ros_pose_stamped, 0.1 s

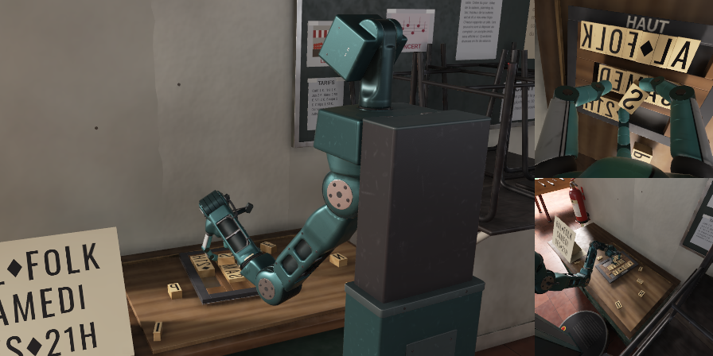R 595 72 90, 27 -24 -93, -85 40 -35, 50, tips 0 -29 151, 30 17 152, -30 18 152. Base. Camera -847 669 765, 86 -43 -28, -45 -89 1
pose: {position: {x: 0.5950, y: 0.0720, z: 0.0902}, orientation: {x: -0.519, y: 0.835, z: -0.176, w: 0.054}}
gripper: {position: 0.0496}
thumb: {thumb_x: 0.0000, thumb_y: -0.0293, thumb_z: 0.1513}
index: {index_x: 0.0303, index_y: 0.0175, index_z: 0.1521}
middle: {middle_x: -0.0303, middle_y: 0.0175, middle_z: 0.1521}
base: {forward: 0.0000, left: 0.0000, turn_left: 0.000}

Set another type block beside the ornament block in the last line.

pose: {position: {x: 0.5926, y: 0.1175, z: 0.0897}, orientation: {x: -0.615, y: 0.765, z: -0.175, w: 0.070}}
gripper: {position: 0.0349}
thumb: {thumb_x: 0.0000, thumb_y: -0.0291, thumb_z: 0.1513}
index: {index_x: 0.0250, index_y: 0.0139, index_z: 0.1508}
middle: {middle_x: -0.0250, middle_y: 0.0139, middle_z: 0.1508}
base: {forward: 0.0002, left: 0.0000, turn_left: 0.000}
